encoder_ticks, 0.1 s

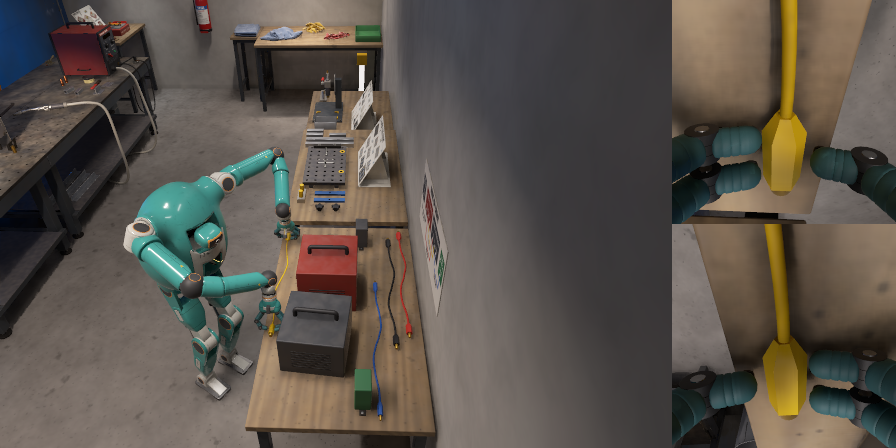R joints 84 28 -85 75 68 -83 38, 527 -93 8, 16 -27 -95, 86 51 1, 29, tips 0 -24 129, 12 22 130, -12 22 130. L joints 30 95 -57 131 66 -78 84, 216 440 8, -16 27 -95, -86 -50 0, 27, tips 0 24 130, 12 -20 131, -12 -20 131. Torso joints 482. Base. Camera 1479 -1060 1565, -43 67 -60, 85 53 -1
3001,2362,1075,2896,2820,1102,2481,29,0,-24,129,12,22,130,-12,22,130,2384,3126,1403,3543,2794,1164,3001,27,0,24,130,12,-20,131,-12,-20,131,482,0,0,2048

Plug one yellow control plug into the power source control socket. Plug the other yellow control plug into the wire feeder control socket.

3001,2362,1075,2897,2820,1102,2481,22,0,-21,129,12,18,130,-12,18,130,2384,3126,1403,3544,2794,1164,3001,19,0,20,130,12,-15,131,-12,-15,131,482,0,0,2048
